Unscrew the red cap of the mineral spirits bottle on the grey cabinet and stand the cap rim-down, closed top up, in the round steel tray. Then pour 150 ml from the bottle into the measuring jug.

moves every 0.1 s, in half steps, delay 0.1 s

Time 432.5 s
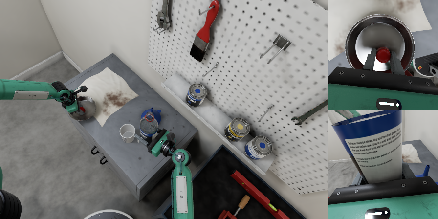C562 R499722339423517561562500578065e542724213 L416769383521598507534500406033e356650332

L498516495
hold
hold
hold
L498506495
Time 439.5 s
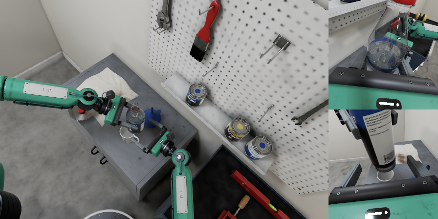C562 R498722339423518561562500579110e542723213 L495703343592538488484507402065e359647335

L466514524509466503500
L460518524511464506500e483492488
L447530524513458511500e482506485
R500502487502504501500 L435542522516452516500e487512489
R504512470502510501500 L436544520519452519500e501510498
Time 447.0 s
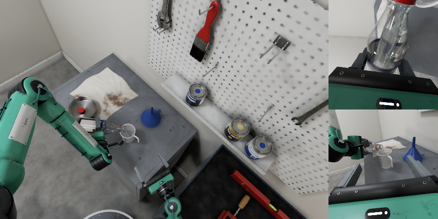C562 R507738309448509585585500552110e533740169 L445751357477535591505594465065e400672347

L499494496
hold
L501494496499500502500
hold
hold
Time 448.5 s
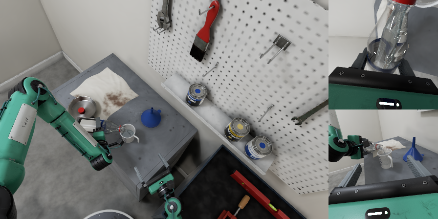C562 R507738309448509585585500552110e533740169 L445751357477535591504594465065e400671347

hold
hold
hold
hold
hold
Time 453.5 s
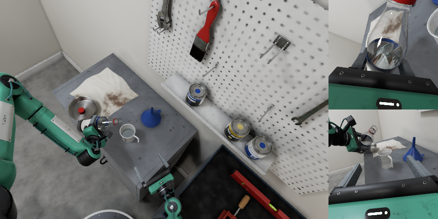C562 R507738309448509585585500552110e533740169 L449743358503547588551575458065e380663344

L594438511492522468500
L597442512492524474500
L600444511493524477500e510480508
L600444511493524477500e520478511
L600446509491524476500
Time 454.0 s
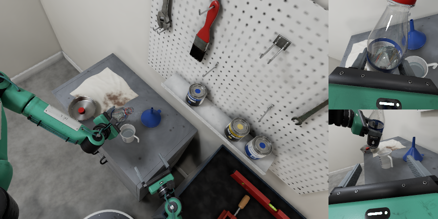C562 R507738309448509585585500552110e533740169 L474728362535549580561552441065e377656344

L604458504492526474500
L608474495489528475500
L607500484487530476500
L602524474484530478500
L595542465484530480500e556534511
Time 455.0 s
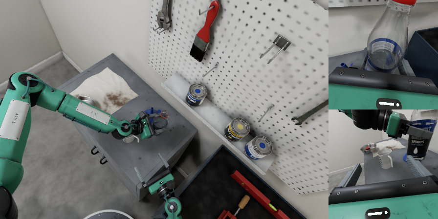C562 R507738309448509585585500552110e533740169 L527735354585539535535509407065e399668348

L539546480492514493500
L519546488495506496500
L507538492
L502526494
L499510496
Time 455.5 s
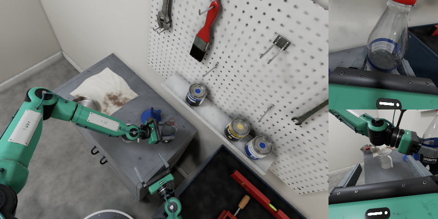C562 R507738309448509585585500552110e533740169 L537748350591535523524500403065e405683343

hold
hold
hold
L499502497500500500540
hold
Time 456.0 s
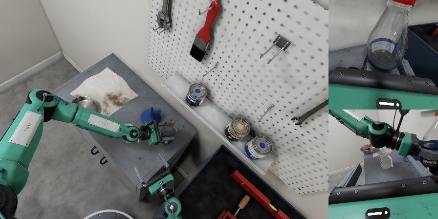C562 R507738308448509585585500552110e533740169 L537749349591535523525500403065e405684343

hold
hold
hold
hold
L489494494
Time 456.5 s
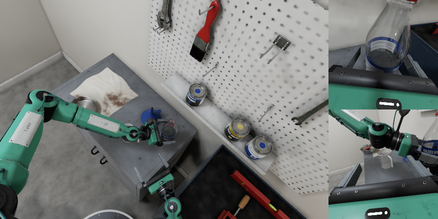C562 R507738309448509585585500552110e533740169 L536749350591535523525500403105e405685343

L468488489
L446478484
L429468480
L421458477e430462499
L426452477e431456497
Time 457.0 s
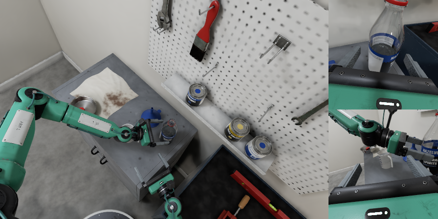C562 R507738309448509585585500552110e533740169 L526745347591535523525500403105e395681343

L437452480e441460494
L448456484e446466492
L458462486e458472492
L469468487e468476493
L480478491e479486495
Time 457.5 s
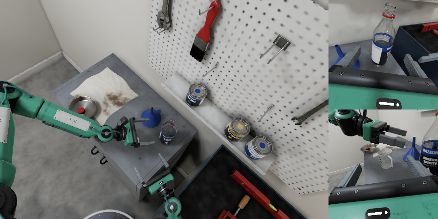C562 R507738308448509585585500552110e533740169 L509734343591535523525500403105e378670341

L491488495e492496497
hold
hold
hold
hold
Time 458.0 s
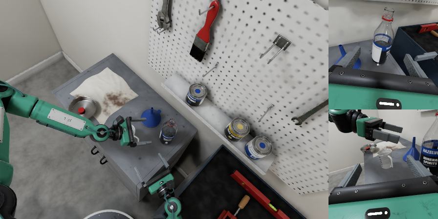C562 R507738309448509585585500552110e533740170 L506731342591535523525500403105e375668341

hold
hold
hold
hold
hold
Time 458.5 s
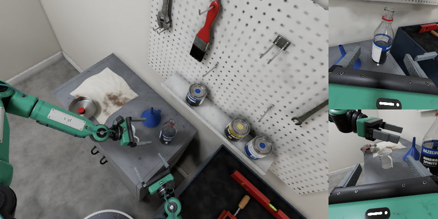C562 R507738309448509585585500552110e533740170 L506731342591535523525500403105e375668341

hold
hold
hold
hold
hold
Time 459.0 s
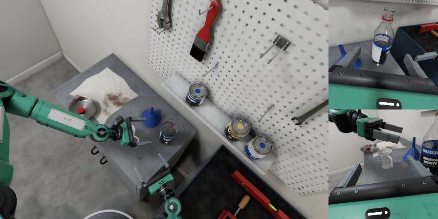C562 R507738309448509585585500552110e533740170 L506731342591535523525500403105e375668341

hold
hold
hold
hold
hold
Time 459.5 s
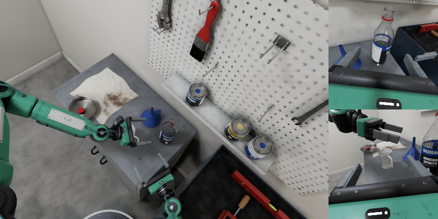C562 R507738309448509585585500552110e533740170 L506731342591535523525500403105e375668341

done
